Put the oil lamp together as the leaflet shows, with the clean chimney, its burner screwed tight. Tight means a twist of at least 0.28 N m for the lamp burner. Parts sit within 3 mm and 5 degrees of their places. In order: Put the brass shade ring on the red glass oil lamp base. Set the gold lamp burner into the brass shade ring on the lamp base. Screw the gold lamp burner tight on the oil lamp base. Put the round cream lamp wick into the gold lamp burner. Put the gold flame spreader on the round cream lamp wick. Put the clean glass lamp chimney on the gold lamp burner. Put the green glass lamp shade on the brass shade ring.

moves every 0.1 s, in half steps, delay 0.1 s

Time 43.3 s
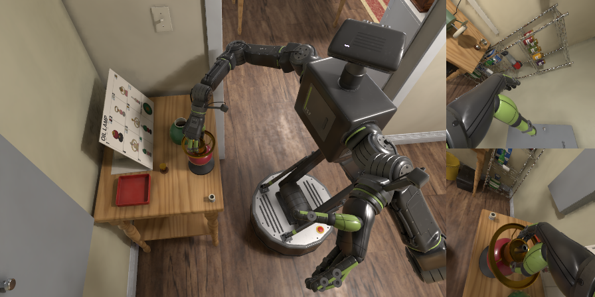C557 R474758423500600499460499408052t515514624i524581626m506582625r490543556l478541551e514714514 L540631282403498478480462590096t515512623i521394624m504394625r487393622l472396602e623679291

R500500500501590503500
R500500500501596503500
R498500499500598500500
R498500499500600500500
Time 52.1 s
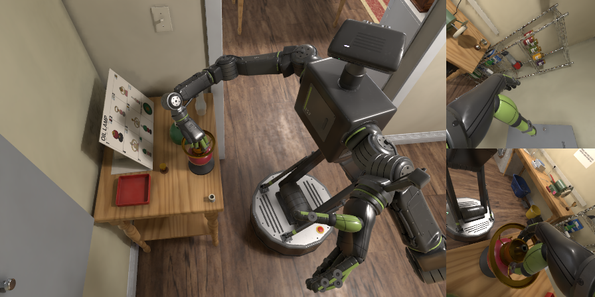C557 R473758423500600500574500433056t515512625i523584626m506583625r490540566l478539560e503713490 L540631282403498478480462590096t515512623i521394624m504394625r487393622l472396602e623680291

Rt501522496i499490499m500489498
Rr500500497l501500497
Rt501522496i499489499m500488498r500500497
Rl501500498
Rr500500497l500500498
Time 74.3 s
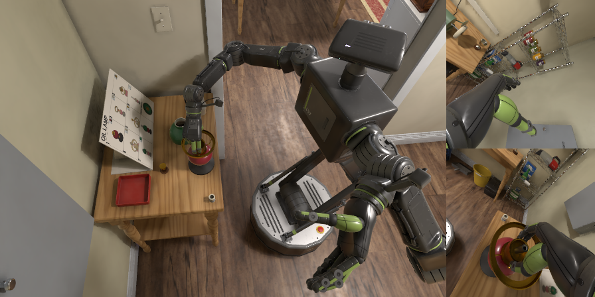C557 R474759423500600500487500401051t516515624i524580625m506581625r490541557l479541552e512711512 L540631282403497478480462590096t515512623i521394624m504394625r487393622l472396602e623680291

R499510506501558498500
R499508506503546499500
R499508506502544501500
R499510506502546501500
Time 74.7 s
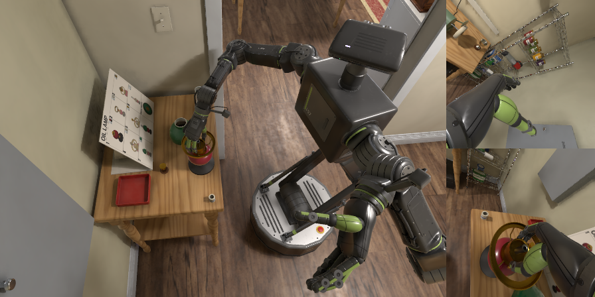C557 R474759422500600500441500420051t516514624i524580625m506581625r490542556l478542551e514714514 L540631281403498478480462590096t515512623i521394624m504394625r487393622l472396602e623680291

R499508506503546499500
R499508506503548499500
R499508506503548499500
R498508508502540501500
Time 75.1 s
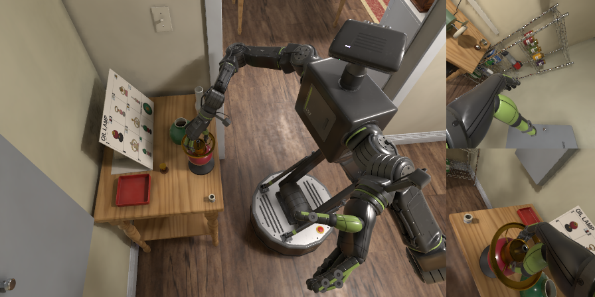C557 R474759422500600500417500444051t514514624i525580625m506581625r490542556l478542551e513717511 L540631281403498478480462590096t515512623i521394624m504394625r487393622l472396602e623680291

R498508508502522501500
R497508510503510499500
Rt508535491i497484497r500501499l500500499
hold
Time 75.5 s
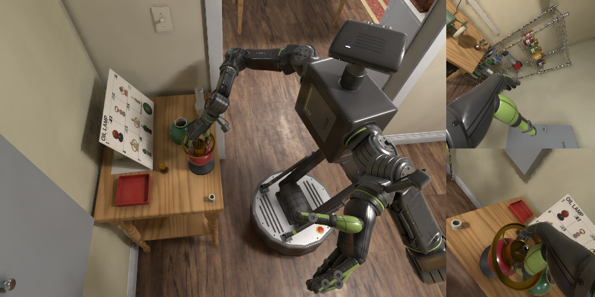C557 R474760422499600499411499455051t511514624i525579625m507581625r490542556l478542551e513718509 L540631281403498478480462590096t515512623i521394624m504394625r487393622l472396602e622680291

R497508510501506498500
R498508508501514498500t509535491i497483497r500501500
R498508508503520499500
R499508506503522499500t510535491
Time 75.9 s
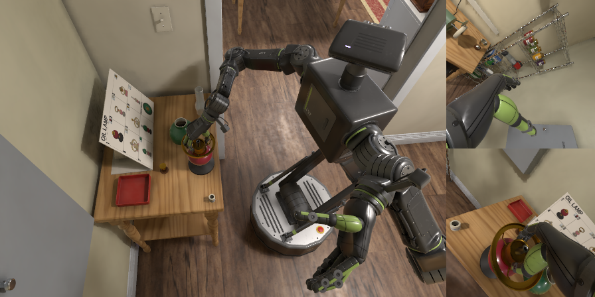C557 R474760422500600499408500460051t511514624i525579625m507581625r490543556l478542551e512719508 L540631282403498478480462590096t515512623i521394624m504394625r487393622l472396602e622680291

R499508506503520499500
Rt513535491i496484497
hold
Rt515535491m498482495
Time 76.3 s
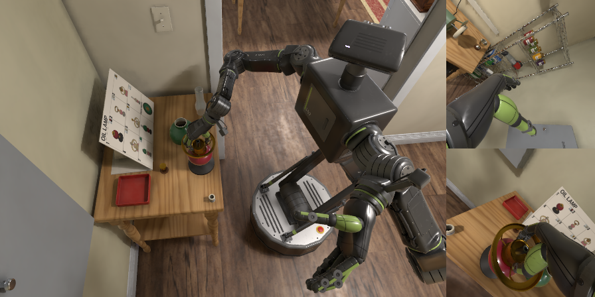C557 R474760422500600500405500468051t510514624i525578625m507581625r490543556l478542551e512720506 L540631281403498478480462590096t515512623i521394624m504394625r487393622l472396602e622680291

hold
Rt515536490
R498504508
Rt509522497i498490499m499489498
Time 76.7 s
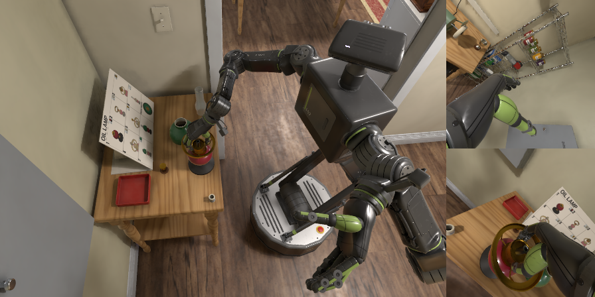C557 R474760422500600500406500467051t512514624i525578625m507581625r490543556l478542551e512720506 L540631282403498478480462590096t515512623i521394624m504394625r487393622l472396602e623680291

Rt501504500i500498500m500498500
Rt499498500i500502500m500502500
Rt499497500i500504500m500504500
R502502505t500492499i499508500m500508500r500499501l500499501
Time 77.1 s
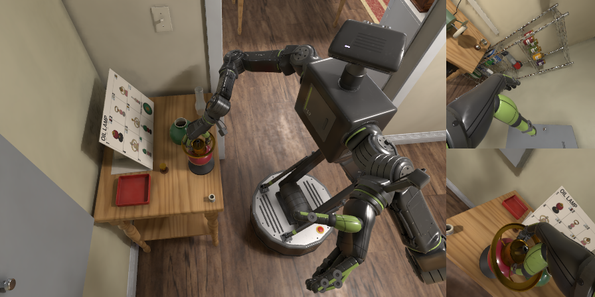C557 R474760422500600500405500468055t512511624i525580625m507582625r490543556l478542551e512720506 L540631281403498478480462590096t515512623i521394624m504394625r487393622l472396602e623680291

Rt502490500i499511500m499509500r500499502
Rt503490500i499506500m499503500r500498506l500499504
Rt503498500r500499504
Rt501502500m499501500r500499506l501499506
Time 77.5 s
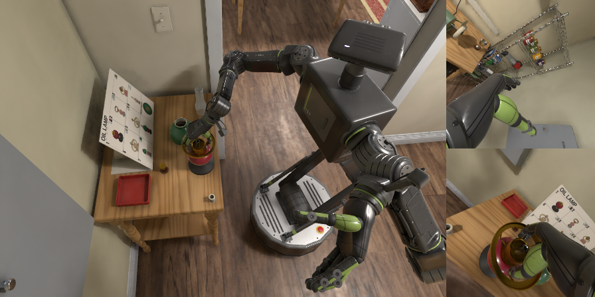C557 R474760422500600501405500469072t515502624i524589625m507588625r490541561l478540554e512720506 L540631282403498478480462590096t515512623i521394624m504394625r487393622l472396602e623680291

Rr500499505
Rt500502500l501499504
Rm500502500
Rr500500501
R501490503
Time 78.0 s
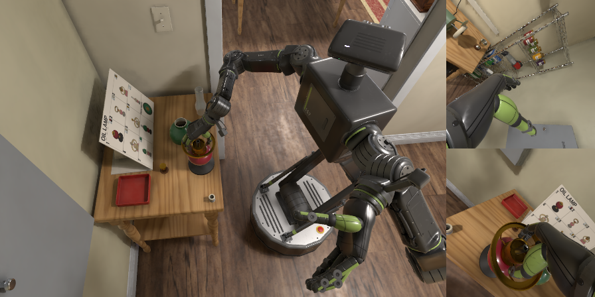C557 R474760422500600501405500469069t515505624i524589625m506588625r490540565l479539559e512720506 L540631282403498478480462590096t515512623i521394624m504394625r487393622l472396602e623680291

R501468503
R501450503
R501448503
R502456501m500499500
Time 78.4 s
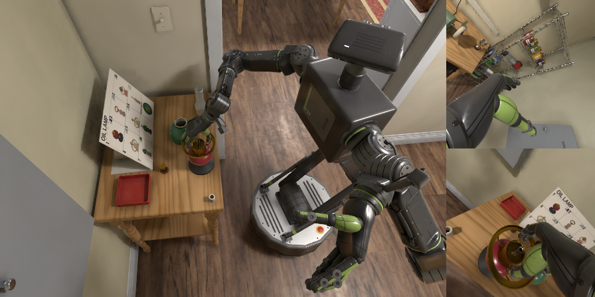C557 R474754422500600501405500470070t515505624i524589625m506589625r490540566l479539559e511718505 L540631282403498478480462590096t515512623i521394624m504394625r487393622l472396602e623680291

hold
R501492503
R501498503
hold
hold
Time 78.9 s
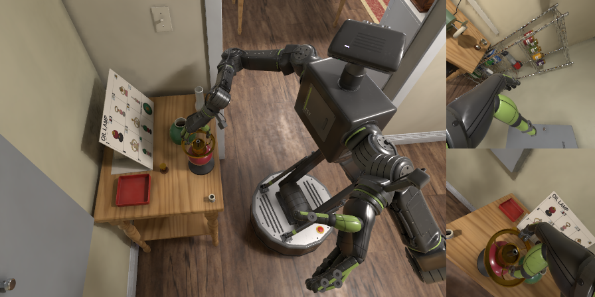C557 R474749422500600501405500469069t515505624i524589625m506589625r490540566l479539559e510716505 L540631282403498478480462590096t515512623i521394624m504394625r487393622l472396602e623680291

Rt500497501i498504501m499491498
Rt500491501i495510501m499473486
Rt500486500i493513499m499459465
Rt500487498i493511497m500469458
Rm501484469
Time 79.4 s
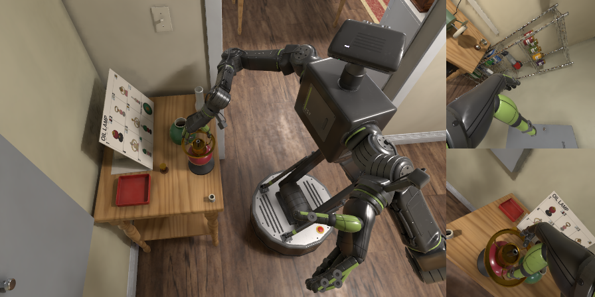C557 R474749422500600501405500470068t515494624i518602625m505552600r490540566l479539559e510716505 L540631282403498478480462590096t515512623i521394624m504394625r487393622l472396602e623680291

Rm501496488
Rm501498493
hold
hold
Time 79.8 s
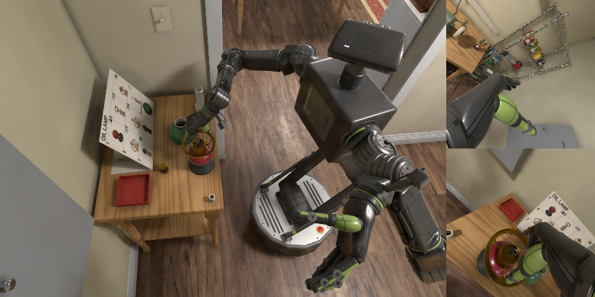C557 R474749422500600501405500469071t515488623i515603624m506544578r490540566l479539559e510716505 L540631282403498478480462590096t515512623i521394624m504394625r487393622l472396602e623680291

hold
hold
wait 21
R501486494t500503501i500499500
R503474481t500507501i500495501
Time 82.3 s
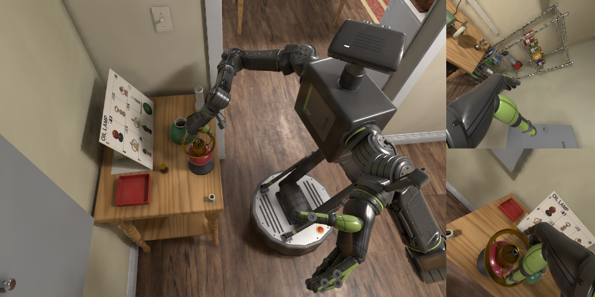C557 R474749422500600501405500470070t515488623i515603624m506543575r490540566l479539559e510716505 L540631282403498478480462590096t515512623i521394624m504394625r487393622l472396602e623680291

R510474469t500508502i500497501e483488468
R516478456498500499500t500515503i500491502m500500497r500500498l500500499
R525482439494504499500t500505500i500495499m500500499r500500501l500500501
R534490423490510497500t500507499i500494499r500500501l500500501
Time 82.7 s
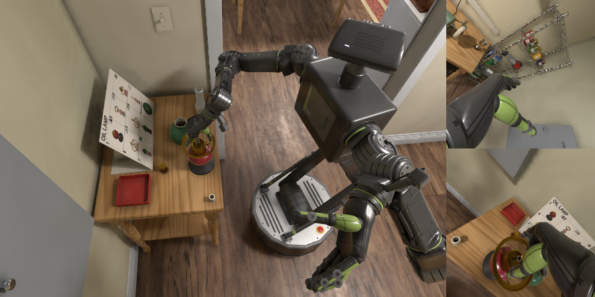C557 R476744414501600500405500470053t515500626i515594627m506543573r490540565l479539559e506714498 L540631282403498478480462590096t515512623i521394624m504394625r487393622l472396602e623679291

R538502416484516496500t500505498i500496498m500500501r500500501
R538514416478520495500t500508499i500493499
R536532422475522496500t500503500i500497500l501500499e508538438
R532544431474522498500t501515499i501485499m500500498r500500498l501500498
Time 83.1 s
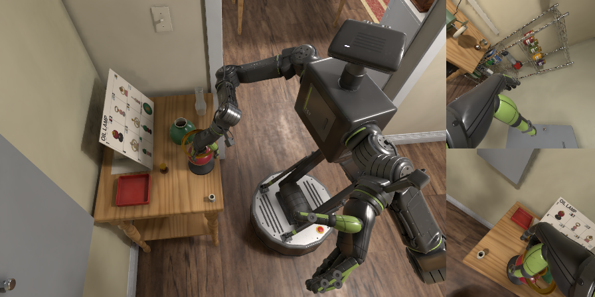C557 R484745394503599486402501482042t515508624i515585625m506543574r490540566l478539560e504719482 L540632281403498478480462590096t515512623i521394624m504394625r487393622l472396602e623679291

R525558443471522499500t500504500i500496500m500500501r500500499l501500500
R520570454471524499500t501516498i501484498m500500499r500500498l500500499
R515584467473524499500t499497500i499504500m500500501r500500501l500500501
R510594481474522502500e541560504
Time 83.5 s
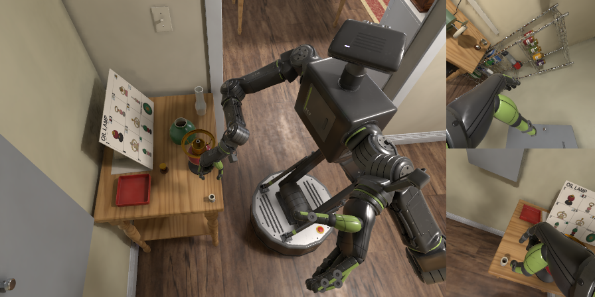C557 R489759381501594466400501500023t515520623i516573625m506543573r490540565l479539559e509731473 L540631282403498478480462590096t515512623i521394624m504394625r487393622l472396602e623679291

R504598497478518504500e540552519
R499592511482514504500e538544522
R496570516487510502500
R496548516
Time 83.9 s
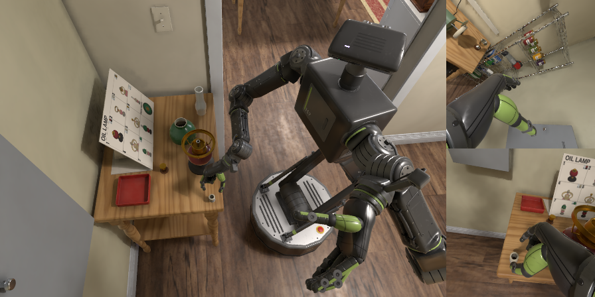C557 R489780380494588452401500513034t514513624i515581625m506543574r490540566l479539560e518743476 L540631282403498478480462590096t515512623i521394624m504394625r487393622l472396602e623679291

R499524511
hold
hold
hold
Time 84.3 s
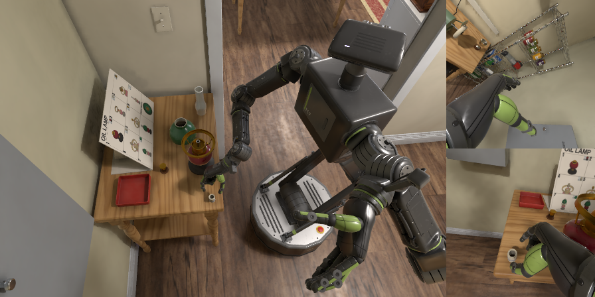C557 R489784381493587451401500514034t514513624i515581625m506543574r490540566l479539560e521745478 L540631281403498478480462590096t515512623i521394624m504394625r487393622l472396602e623679291

R501514494t500502500i500499500
R500532487t501506500i501494500m500500499r500500499l500500499
R503538486499502502500t500505500i500495500m500500501r499500500l500501500
R501532489t500503500i500497500m499500500r499500500l500501500
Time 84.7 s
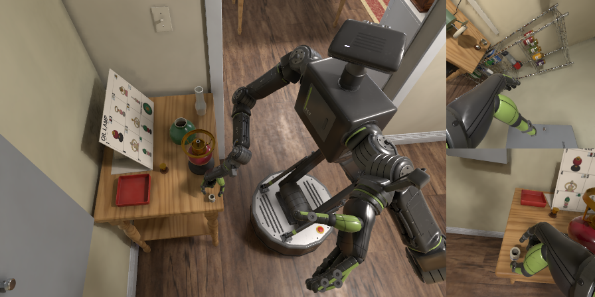C557 R488789379493587451401500514029t515516624i515577625m506543573r490540566l479539559e522746477 L540631282403498478480462590096t515512623i521394624m504394625r487393622l472396602e623680291

R501518494t500507499i500494499m500500498r500500498l500500499
R500504500t500501500i500498500m500501500r501500500l500499500
Rt501505500i501494500m500500499r501500499l500500499
Rt500502501i500497501m500500502r500500501l500500501
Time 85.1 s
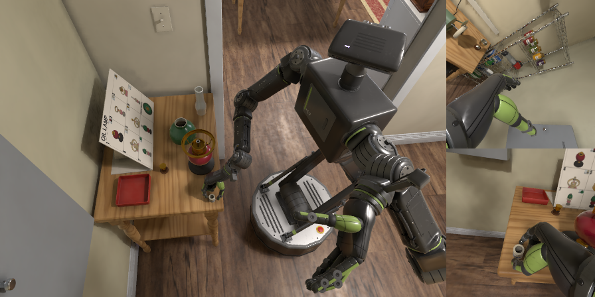C557 R489793377492587451401500515022t515521624i515573625m506544573r490540565l478539559e524748474 L540631282403498478480462590096t515512623i521394624m504394625r487393622l472396602e623679291

hold
Rt500503500i499496500
Rt500504500i500494500
Rt500504500i500494500
